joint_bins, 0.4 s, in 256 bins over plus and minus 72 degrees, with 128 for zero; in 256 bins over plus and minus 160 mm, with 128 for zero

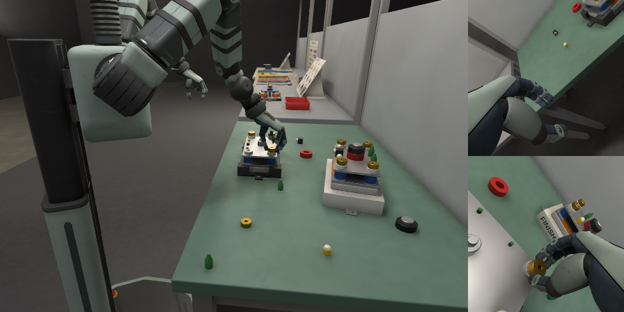R joints 136 -2 38 119 53 5 45, 474 -120 941, -1 0 -100, 88 -48 -1, 18, tips 12 24 104, 21 55 105, 5 54 105, -8 36 47. L joints 163 16 -55 127 -43 -14 -59, 373 389 1016, 0 0 -100, -94 34 -1, 37, tips 12 -15 105, 20 -64 105, 5 -64 105, -8 -34 55. Torso joints 724. Base. Camera 54 -863 1248, 34 86 -37, 93 -37 1

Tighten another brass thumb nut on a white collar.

117 113 129 96 151 83 167 62 125 115 132 130 137 130 128 133 130 128 128 128 128 128 128 128 128 128 128 118 128 128 128 128 128 128 128 128 128 128 128 128 128 128 128 128
